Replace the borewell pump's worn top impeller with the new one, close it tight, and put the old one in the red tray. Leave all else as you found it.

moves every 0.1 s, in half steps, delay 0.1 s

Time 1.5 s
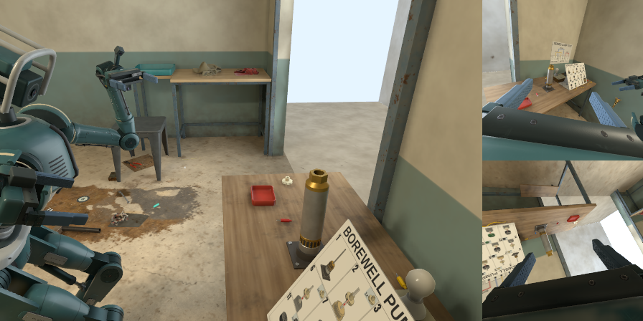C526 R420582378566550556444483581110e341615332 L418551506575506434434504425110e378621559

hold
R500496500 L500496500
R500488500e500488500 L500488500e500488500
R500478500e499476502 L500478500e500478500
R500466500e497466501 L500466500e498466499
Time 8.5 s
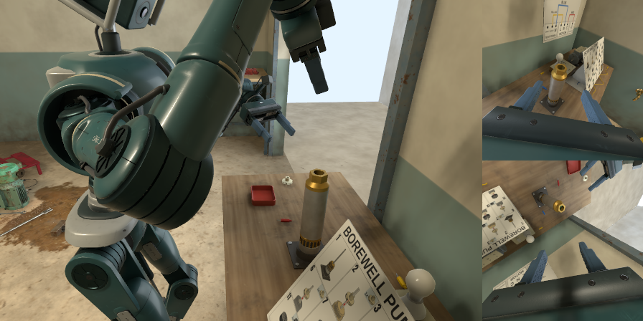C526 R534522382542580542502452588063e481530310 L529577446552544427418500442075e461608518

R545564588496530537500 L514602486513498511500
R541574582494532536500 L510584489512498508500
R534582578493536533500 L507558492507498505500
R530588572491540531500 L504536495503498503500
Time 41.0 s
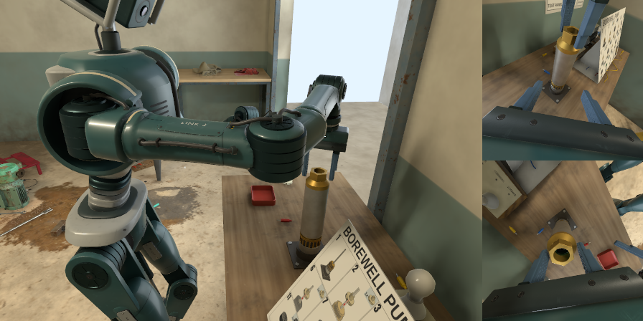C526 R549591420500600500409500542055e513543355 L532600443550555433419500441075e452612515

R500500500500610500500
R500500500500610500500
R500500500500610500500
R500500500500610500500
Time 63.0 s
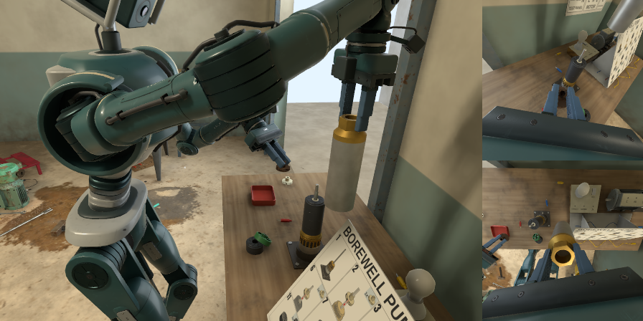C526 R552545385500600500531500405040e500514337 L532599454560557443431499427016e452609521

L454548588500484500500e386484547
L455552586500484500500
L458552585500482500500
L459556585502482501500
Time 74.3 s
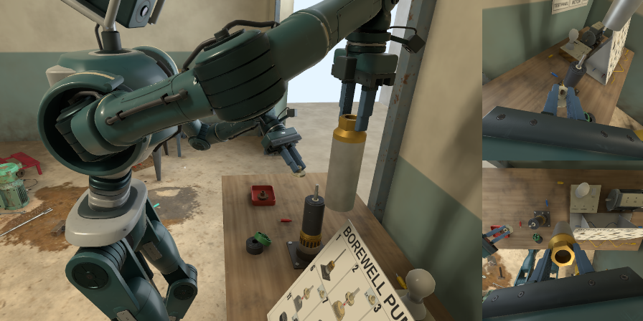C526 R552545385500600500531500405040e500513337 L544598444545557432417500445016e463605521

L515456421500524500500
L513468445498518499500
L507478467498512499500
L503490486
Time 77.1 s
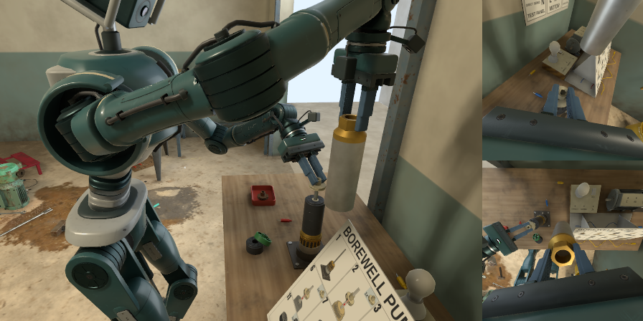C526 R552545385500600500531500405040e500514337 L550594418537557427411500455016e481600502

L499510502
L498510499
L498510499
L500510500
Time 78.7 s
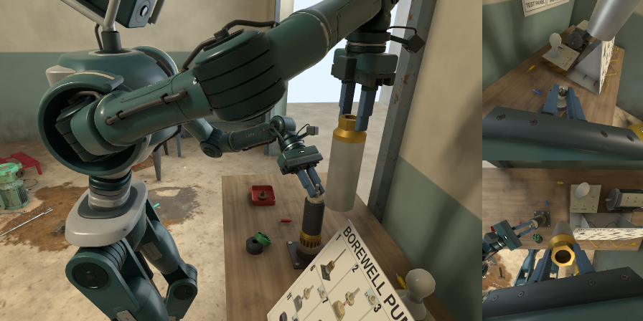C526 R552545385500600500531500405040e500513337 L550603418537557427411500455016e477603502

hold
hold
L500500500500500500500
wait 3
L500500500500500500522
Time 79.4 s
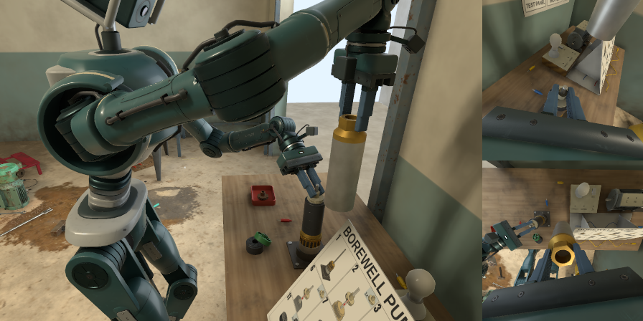C526 R552545385500600500531500405040e500513337 L550603418538557427411501454016e477603502

hold
hold
hold
hold
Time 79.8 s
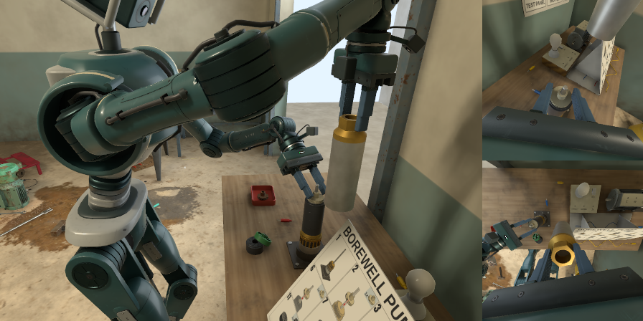C526 R552545385500600500531500405040e500513337 L550603418538557427411501455038e477603502

L495500509
L489500519499500502500
L479496535
L473488548500500500534
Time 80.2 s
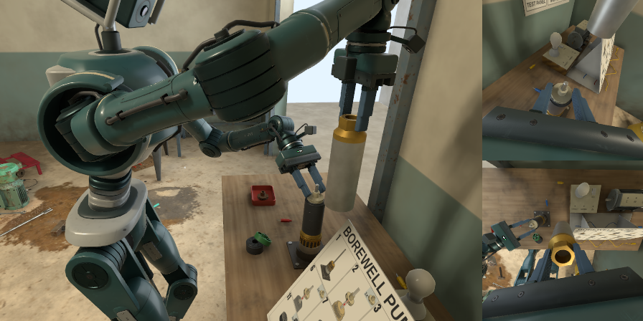C526 R552545385500600500531500405040e500513337 L549603421537557427411500454038e476603504

L471488545501490504500
L472498532502478511500
L471512517503472516500
L471520511503468516500
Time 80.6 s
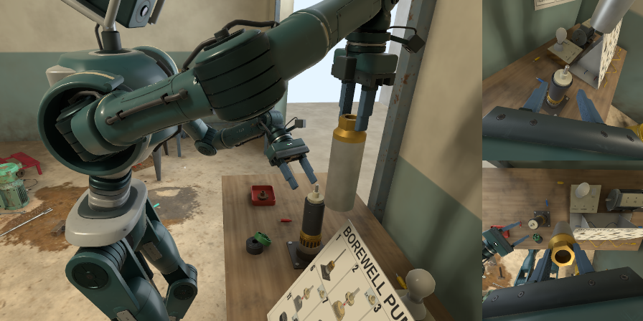C526 R552545385500600500531500405040e500513337 L543602429542560431416496446061e471605510

L471524505502466518500
L470526500504466518500
L471526498504466518500
L472526501502466518500e475522464
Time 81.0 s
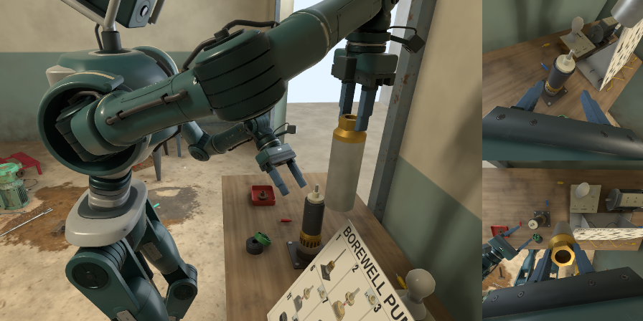C526 R552545385500600500531500405040e500513337 L537608430549568446436487425072e464610506

L473528499502466518500
L473530499504466518500e485512471
L473530499505466517500e499502491
L473530499505466517500e521488514
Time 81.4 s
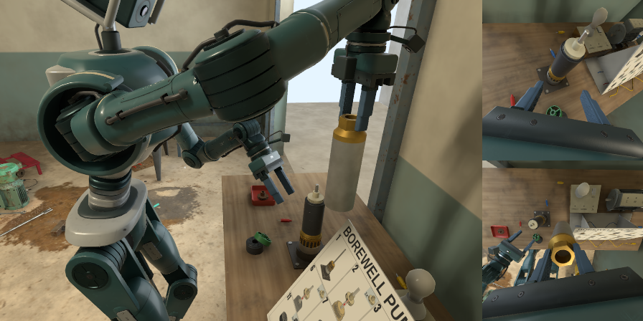C526 R552545385500600500531500405040e500513337 L532613430552575458455482412072e461613501

L475532500502466518500e540474531
L475534500502464518500e548468532
L475534500504464518500e545470518
L475534500504466518500e535478502
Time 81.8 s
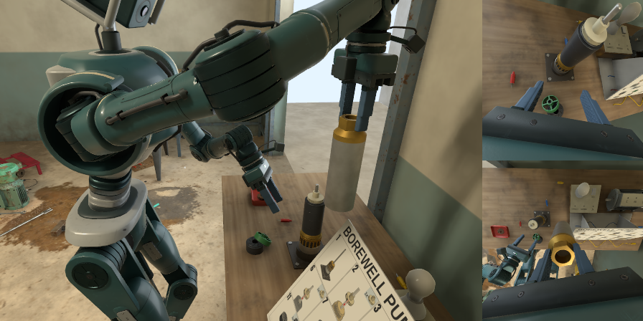C526 R552545385500600500531500405040e500513337 L527620430551582473481480404072e467609505

L477534500502466520500e527486490
L477536498502466520500e519494483
L479536499502466518500e517492481
L479536499504466518500e520488484
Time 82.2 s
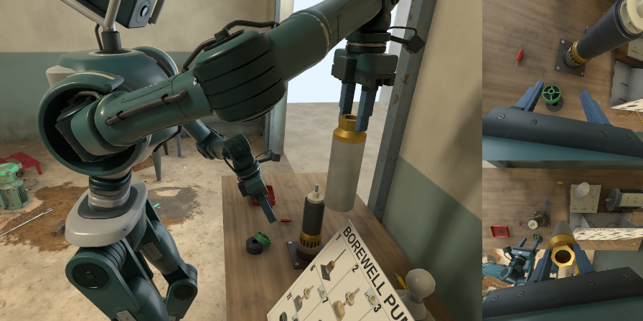C526 R552545385500600500531500405040e500514337 L522628430544589487508481402072e473605504

L483536500504466518500e526484486
L487538502502466518500e528484487
L490536503503468516500e523484489
L495528502502474513500e519486490
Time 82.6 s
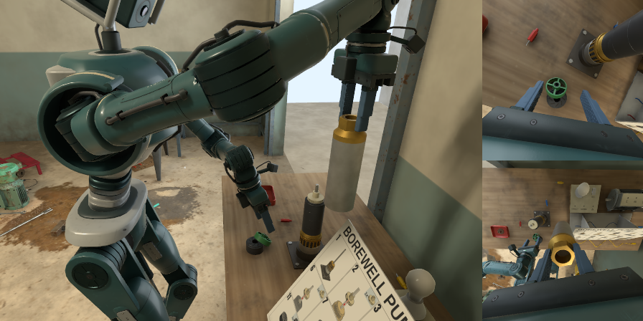C526 R552545385500600500531500405040e500513337 L519637430533594500537487408072e479602500

L497516503501484509500e513490494
L497508501
hold
hold
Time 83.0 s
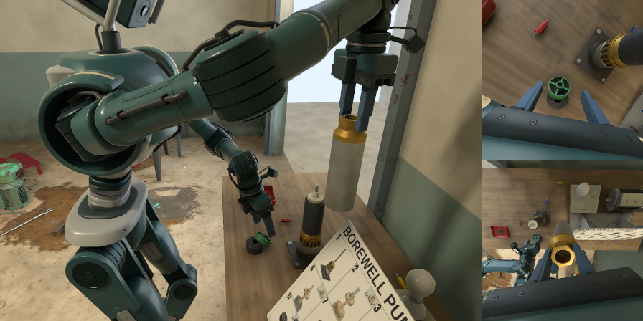C526 R552545385500600500531500405040e500513337 L519639430529596503544489411072e480601499

hold
L499506502500500500496
L499516502497500501500e506494508
L499528502e510488514
L501536503497500503500e512486515
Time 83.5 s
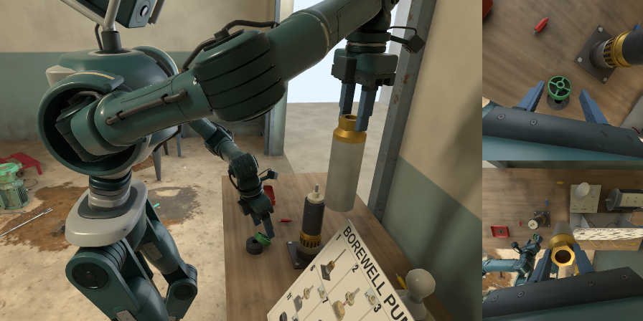C526 R552545385500600500531500405040e500513337 L518641430529596502544489411068e481600500

L502536501e513484511
L501532503e516484510
L503524503e513486507
L503518503e509490505
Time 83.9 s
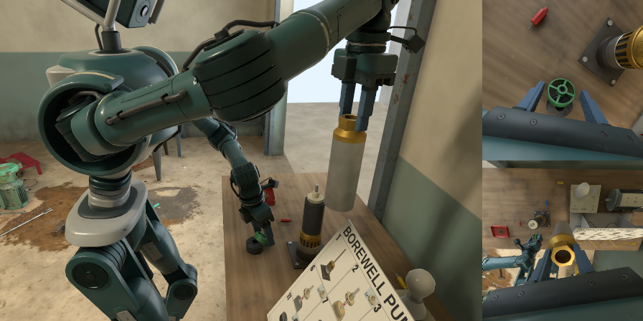C526 R552545385500600500531500405040e500513337 L519649430527596501544489411068e484597502

L502508501e506494502
hold
hold
L498500499500500500460
L498500499500500500460
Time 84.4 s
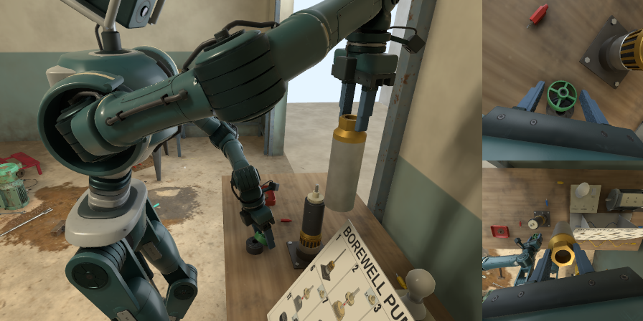C526 R552545385500600500531500405040e500514337 L519650431527596501544489411068e485596503

L500500500500500500460
L500498500500500500460
L500498500500500500490
L498498499500500500490
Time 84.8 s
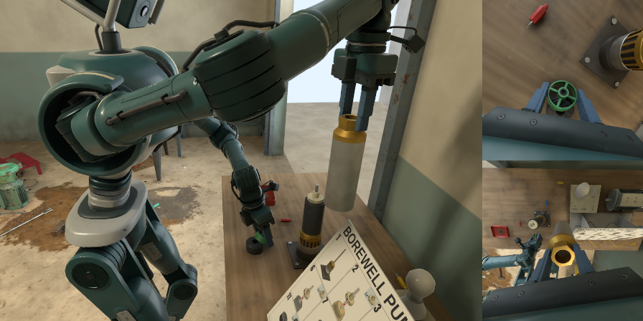C526 R552545385500600500531500405040e500514337 L519650431527596501544489411051e485596503

L499500502500500500490
hold
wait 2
L498486499
L498474499500502500500
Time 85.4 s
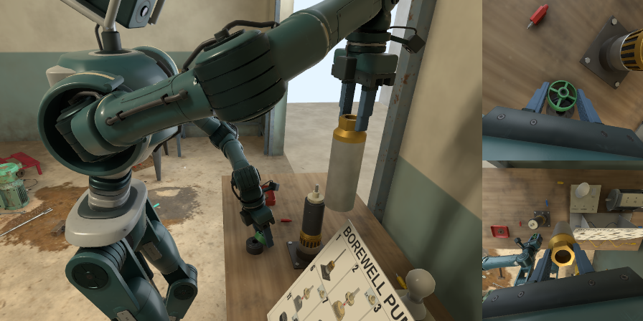C526 R552545385500600500531500405040e500514337 L519650431527596501544489411051e485596503

L501464498499508497500
L500462500499516496500
L499472497500526494500
L497488497501534492500
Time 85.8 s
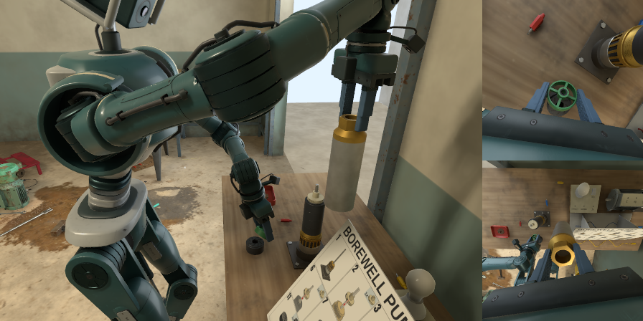C526 R552545385500600500531500405040e500514337 L519644430529596499539488409051e486594504

L497496497501536492500
L497498497499536491500
L497500497499538491500
L497498497499538491500
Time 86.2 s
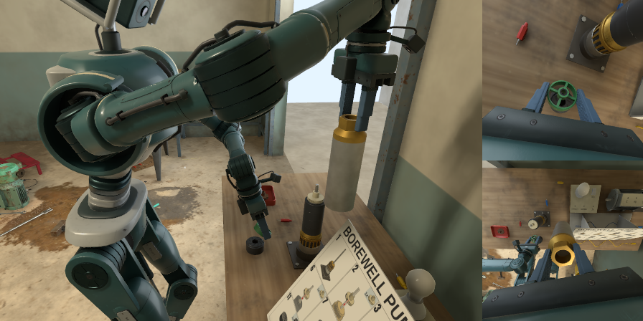C526 R552545385500600500531500405040e500514337 L519642430533594492514487402051e487591508

L497498497500538494500
L498498495500536494500
L497500497499536491500
L495500496499538491500
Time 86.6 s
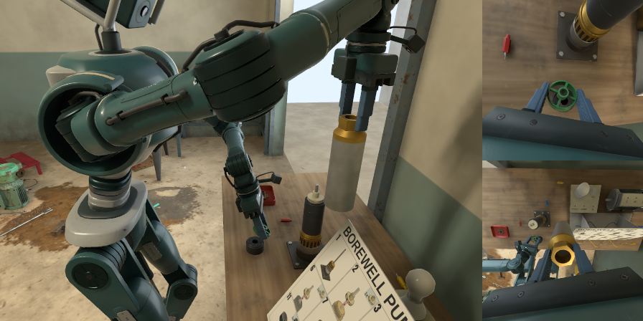C526 R552545385500600500531500405040e500514337 L519642429535592483486487402051e488588513

L495500496499538491500
L495498496499538491500e506478519
L497498497499536491500
L495498496501536492500
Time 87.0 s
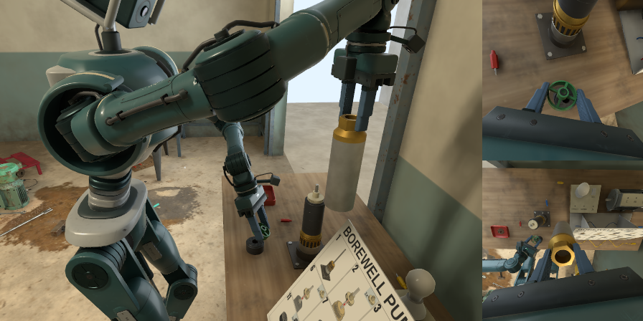C526 R552545385500600500531500405040e500514337 L518642428535590472459488410051e488585517

L495500496500538494500
L494498498498538493500
L494498498499536491500
L493498495499536491500
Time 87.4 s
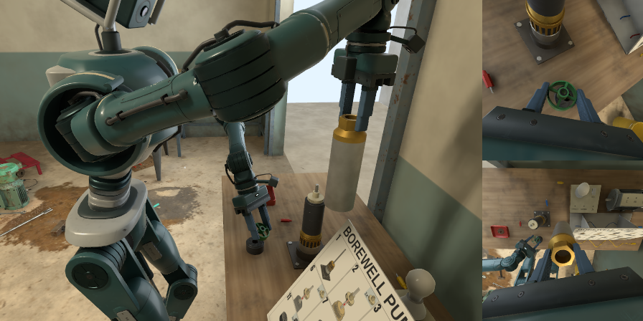C526 R552545385500600500531500405040e500514337 L517642427531588463435491424051e489581521

L493500495501538492500
L494500498499538491500
L494498498495536490500e506474513
L495498496491532488500
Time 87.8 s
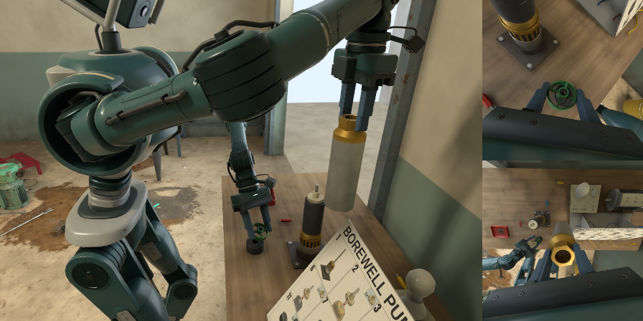C526 R552545385500600500531500405040e500514337 L516642426526586455417496445051e490577523

L494496494482526485500
L493496491474518484500
L494494492467508484500
L494492492467502484500
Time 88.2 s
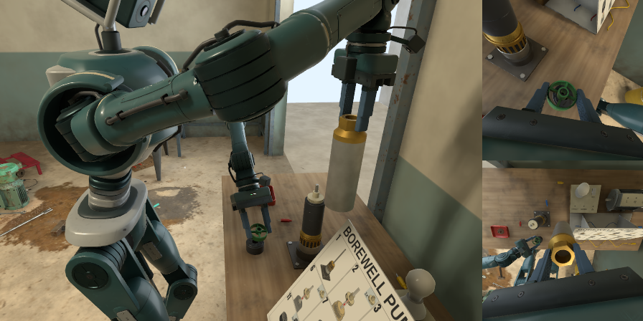C526 R552545385500600500531500405040e500513337 L515641425524575438407499462051e485578530

L494494494469500487500
L495494496474500489500e451538519
L498496499486500493500
hold
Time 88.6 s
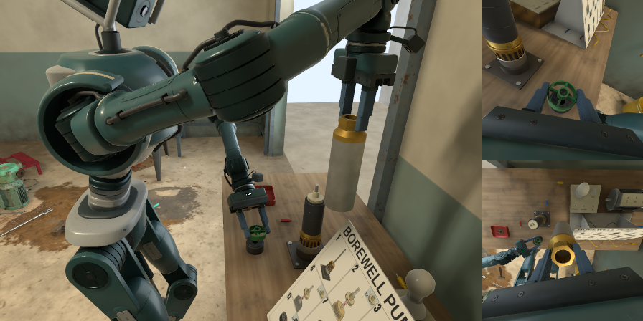C526 R552545385500600500531500405040e500513337 L514640424529560426407500463051e478584533

hold
hold
hold
L496510499
L495520496e486522493
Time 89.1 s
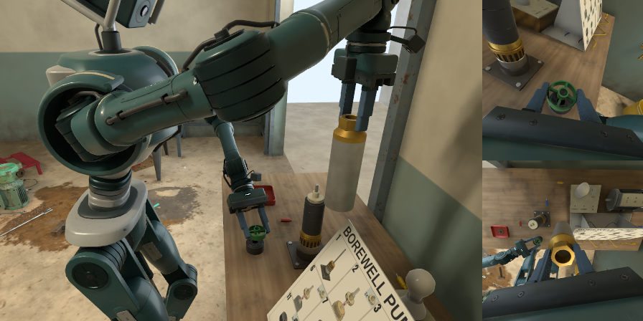C526 R552545385500600500531500405040e500513337 L514640424530558424407500463051e476585534

L494524498e483524494
L496522501e487518495
Le492510497
L498504499
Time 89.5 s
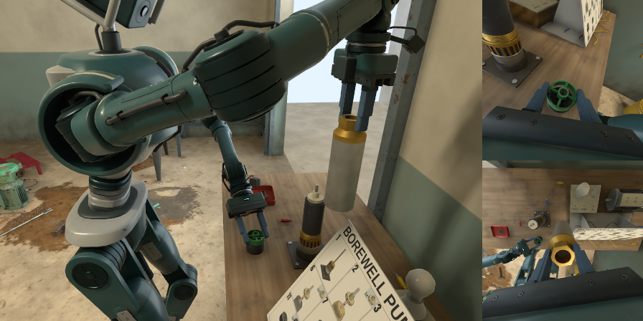C526 R552545385500600500531500405040e500514337 L513645423530558424407500463051e474589533

L500500500
hold
L500500500
L500502500
L500506500
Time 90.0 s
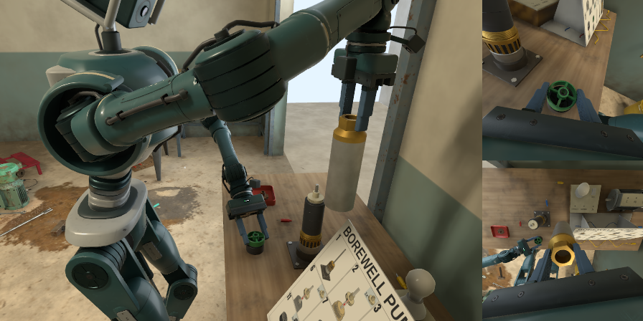C526 R552545385500600500531500405040e500514337 L513645423530558424407500463051e473589532

L497508501e490510499
L497508501e488512498
L499508502e492508497
L500510500
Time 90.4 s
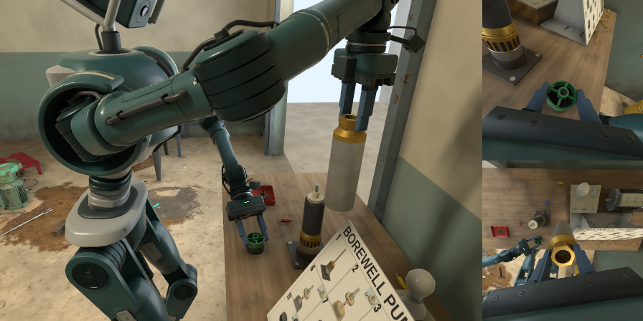C526 R552545385500600500531500405040e500513337 L513647423530558424407500463051e472591532

L500500500500500500500
hold
hold
hold
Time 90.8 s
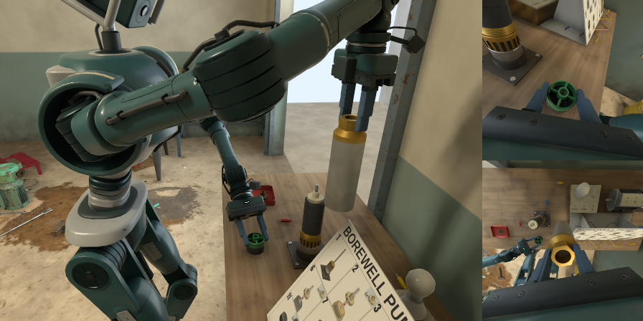C526 R552545385500600500531500405040e500513337 L513647423530558424407500463051e472591532

hold
hold
L500498500500500500514
L500498500500500500513
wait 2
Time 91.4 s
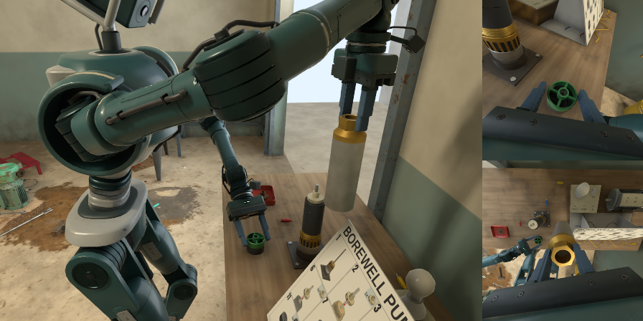C526 R552545385500600500531500405040e500513337 L513647423530558424407500463064e472591532

L497502501
L497510501
L499520502
L498524499e490516492
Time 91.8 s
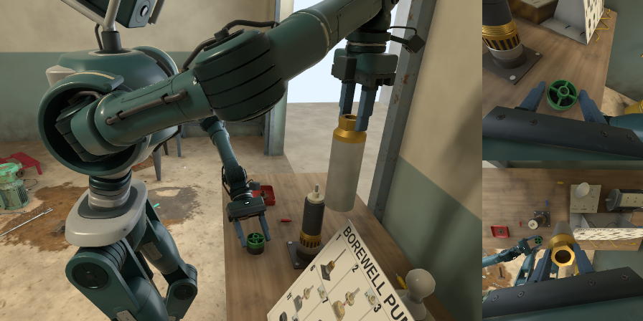C526 R552545385500600500531500405040e500513337 L513648424530558424407500463064e471591532

L498522499e488516492
L500512500
L500504500
hold
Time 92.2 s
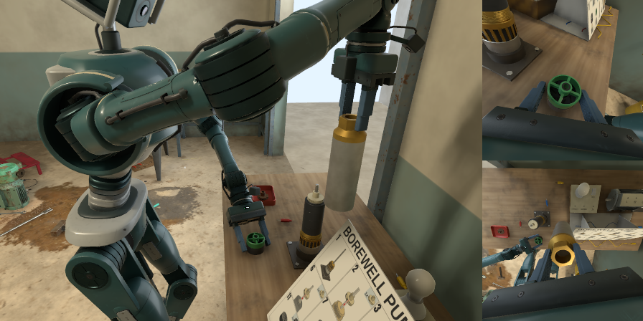C526 R552545385500600500531500405040e500513337 L513652423530558424407500463064e470594531

hold
L499500502500500500460
L499500502500500500460
L499500502500500500460
L500498500500500500460
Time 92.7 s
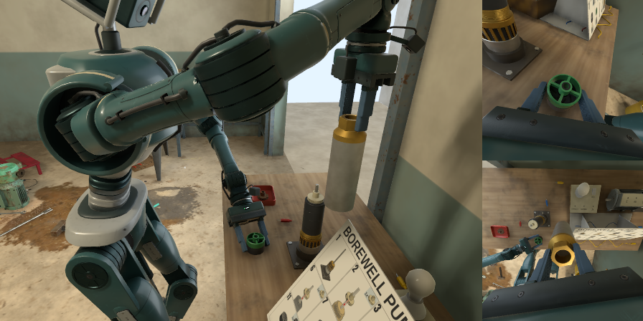C526 R552545385500600500531500405040e500513337 L513652423530558424407500463056e470594531

L500498500500500500490
L498498499500500500490
L498500499500500500490
hold
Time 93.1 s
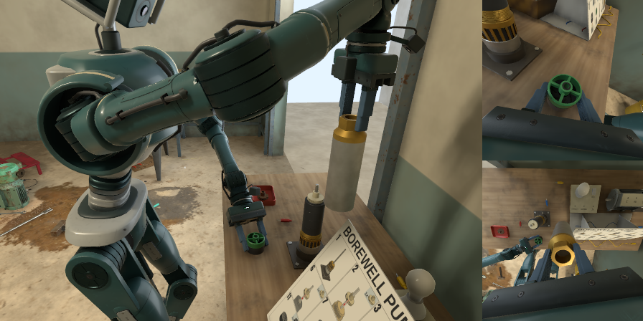C526 R552545385500600500531500405040e500513337 L513652423530558424407500463052e470594530

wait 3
L500488500
L500472500
L501450503
L502432505500496500500
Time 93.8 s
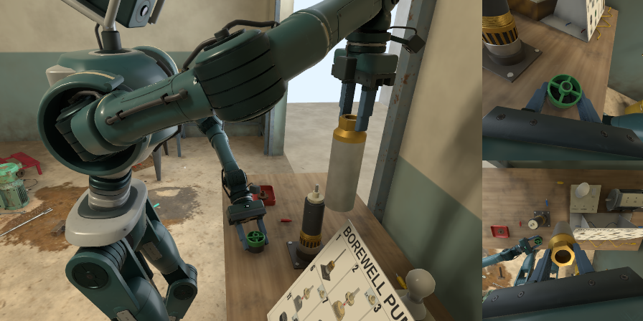C526 R552545385500600500531500405040e500513337 L513649423530558424407500463052e470593531

L512412513500494500500
L521404524500490500500e506464532
L532402535498490499500
L541404540498490499500
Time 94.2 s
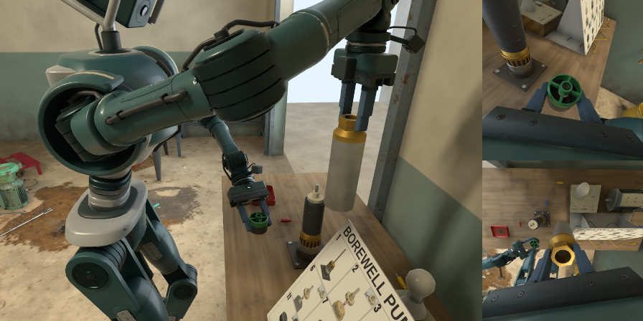C526 R552545385500600500531500405040e500513337 L516632426533558426409500459052e470588536

L549406543500490500500
L552410539500488500500
L558412533500488500500e522446516
L562414522501490498500e530448506
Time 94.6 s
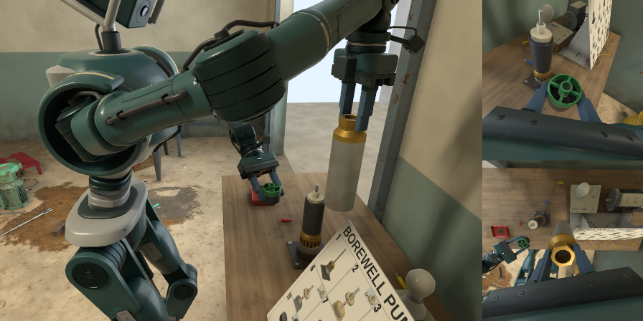C526 R552545385500600500531500405040e500513337 L525613435539558428412500452052e473577543

L557422505501492498500
L548434489500492500500
L535452485500492500500
L520470484
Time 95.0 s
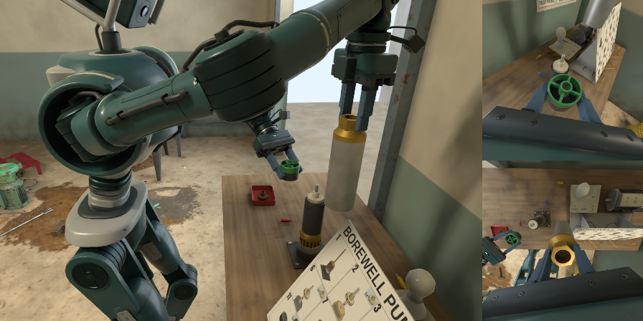C526 R552545385500600500531500405040e500514337 L537597436544558431416500446052e480568542

L509488493
L501496498
hold
hold
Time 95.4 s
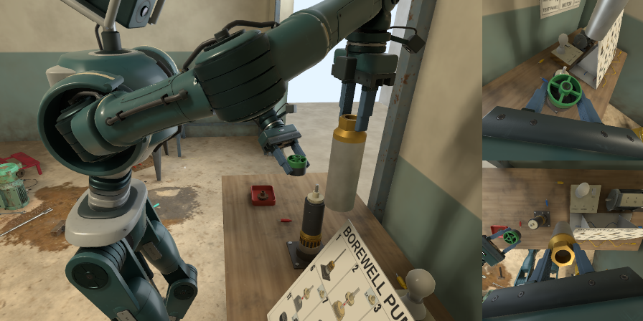C526 R552545385500600500531500405040e500514337 L540593434545558432417500445052e483568539

hold
L505498491
L514496479
L526492462
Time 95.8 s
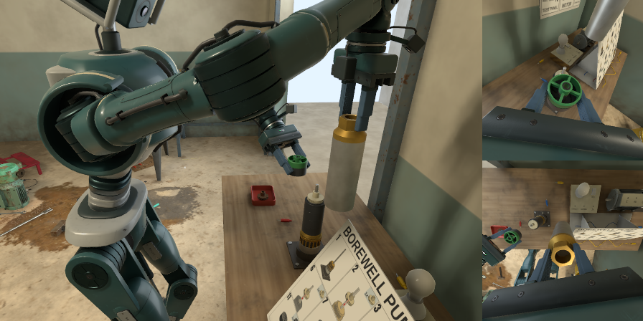C526 R552545385500600500531500405040e500514337 L541593433545558432417500445052e483568539

L536492453
L538494446
L535498449e537498449
L527506461e527498461
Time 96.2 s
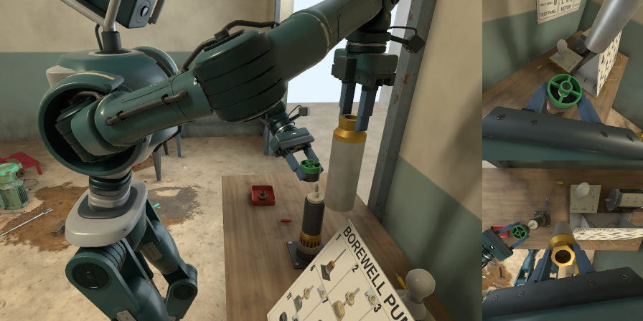C526 R552545385500600500531500405040e500513337 L549591421545558432417500445052e492568527

L517514474
L508524488
L501530496
L497530501
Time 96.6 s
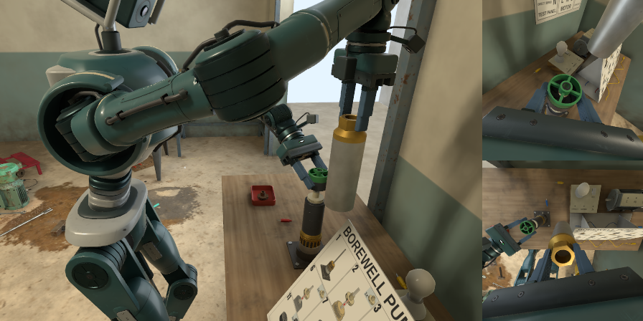C526 R552545385500600500531500405040e500513337 L551595418545558432417500445052e494569523

L497524501
L499514502
hold
hold
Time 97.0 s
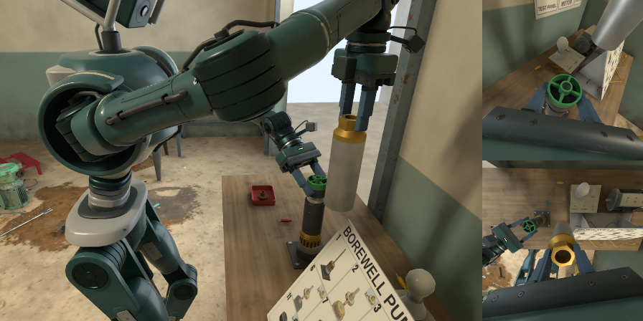C526 R552545385500600500531500405040e500513337 L551600418545558432417500445052e493572523

hold
L498502499
L498506499
L498508499
L498508499
L498510499
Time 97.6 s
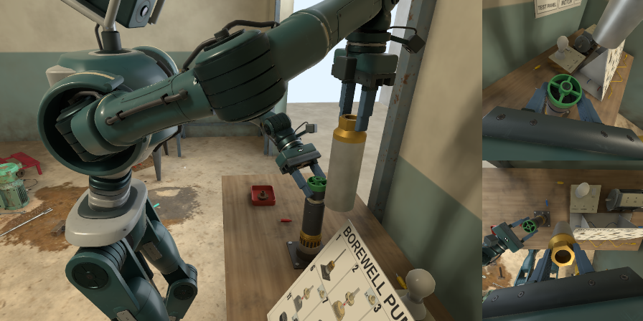C526 R552545385500600500531500405040e500513337 L551601418545558432417500445052e493573523

L497510501
L497510501
L497508501
L498510499
